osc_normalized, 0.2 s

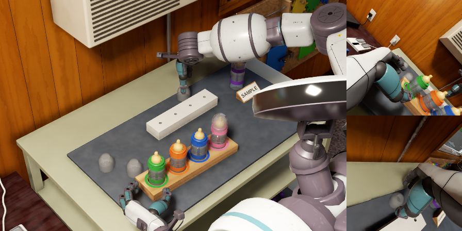R 904 -388 87, 0 0 -100, 69 -73 0, 74, tips 21 11 153, 30 105 155, 5 105 155. L 585 44 93, 59 -78 -22, -80 -60 1, 69, tips 21 -13 153, 30 -102 155, 6 -103 155. Base. Camera -217 691 1269, 56 -51 -66, -67 -74 1

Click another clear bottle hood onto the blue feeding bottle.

[0.015, 0.011, -0.101, 0.000, 0.000, 0.000, -0.08, 0.000, 0.022, 0.000, 0.000, -0.013, 0.000, 0.000, -0.016, 0.000, 0.000, 0.000, 0.000, 0.000, 0.000, 0.000, -0.17, 0.000, 0.000, 0.000, 0.000, 0.000, 0.000, 0.000, 0.000, 0.000, 0.000, 0.000, 0.000]
